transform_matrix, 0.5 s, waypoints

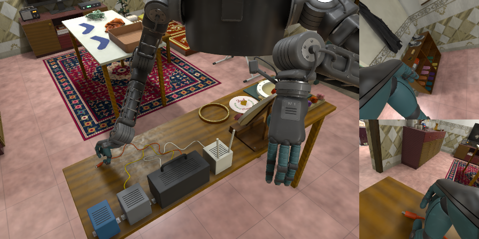R 274 -520 25, 31 -18 -93, -50 -86 0, 15, tips 17 26 106, 17 68 108, 6 44 74, -10 40 66. L 507 144 464, 0 0 -100, -100 0 0, 96, tips 15 12 123, 21 -106 124, 4 -106 125, -13 -107 122. Base. Camera 917 71 891, -73 -24 -64, -26 96 -6
right matrix: 0.806 -0.503 0.313 0.274 -0.467 -0.865 -0.184 -0.520 0.363 0.003 -0.932 0.025; gripper: 0.015; thumb: 0.017 0.026 0.106; index: 0.017 0.068 0.108; middle: 0.006 0.044 0.074; ring: -0.010 0.040 0.066
left matrix: 0.000 -1.000 0.000 0.507 -1.000 0.000 0.000 0.144 0.000 0.000 -1.000 0.464; gripper: 0.096; thumb: 0.015 0.012 0.123; index: 0.021 -0.106 0.124; middle: 0.004 -0.106 0.125; ring: -0.013 -0.107 0.122
base: 0.000 0.000 0.000

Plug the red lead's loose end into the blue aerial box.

right matrix: 0.839 -0.436 0.325 0.281 -0.406 -0.900 -0.161 -0.531 0.362 0.003 -0.932 0.008; gripper: 0.016
left matrix: 0.000 -1.000 0.000 0.507 -1.000 0.000 -0.001 0.144 0.001 0.000 -1.000 0.464
